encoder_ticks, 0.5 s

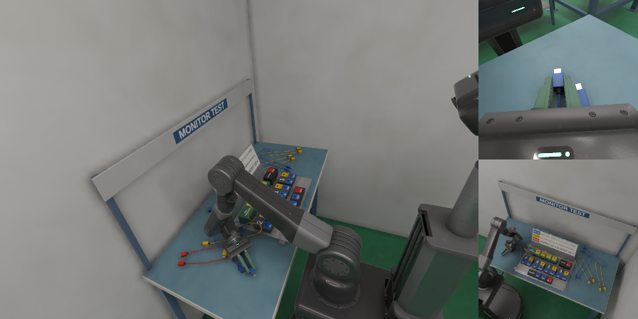R joints 2 68 82 25 87 15, 388 24 17, -73 46 -50, 53 85 0, 17. Torso joints 509. Base. Camera 67 501 920, 44 -73 -52, -89 -45 -13
2073,2816,2982,2337,3037,2214,17,509,0,0,2048

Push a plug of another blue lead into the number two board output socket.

2078,2666,3024,2341,3121,2241,0,509,0,0,2048
